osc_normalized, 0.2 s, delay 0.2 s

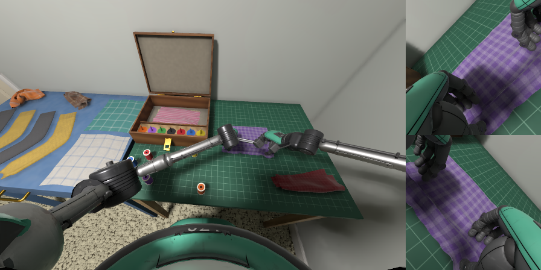R 444 -284 15, 0 2 -100, 97 24 1, 37, tips 15 22 124, 21 74 126, 4 75 125, -13 75 122, -28 77 109. L 462 -127 15, -1 -2 -100, -96 29 0, 28, tips 15 -27 124, 21 -69 125, 4 -70 125, -13 -70 123, -28 -72 111. Base. Head 0 48. Camera 108 0 549, 61 0 -79, 0 -100 0

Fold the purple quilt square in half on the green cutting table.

[-0.016, -0.007, 0.003, 0.000, 0.000, 0.000, -0.90, 0.001, -0.040, -0.008, 0.000, 0.007, 0.000, 0.000, 0.008, 0.000, 0.000, 0.016, 0.000, -0.001, 0.005, -0.007, -0.018, 0.003, -0.003, 0.000, 0.000, 0.000, -0.85, -0.002, 0.009, -0.002, 0.000, -0.043, -0.012, 0.001, -0.076, -0.008, 0.000, 0.000, 0.000, 0.003, -0.011, -0.004, 0.000, 0.000, 0.000, 0.000, 0.000]
